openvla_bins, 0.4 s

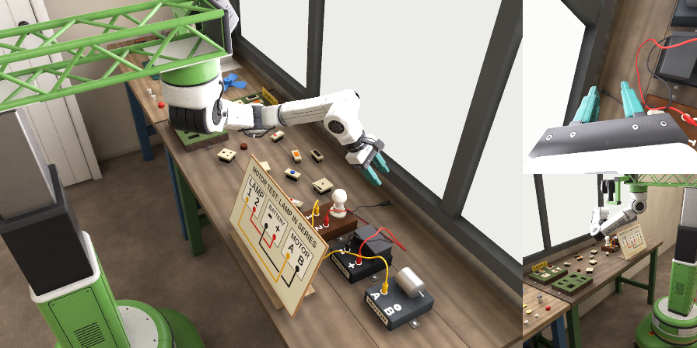R 346 3 1339, 59 69 43, -56 72 -40, 40. Base. Camera 1060, -3 -77 -64

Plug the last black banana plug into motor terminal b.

135 127 187 71 109 65 109 128 128 128
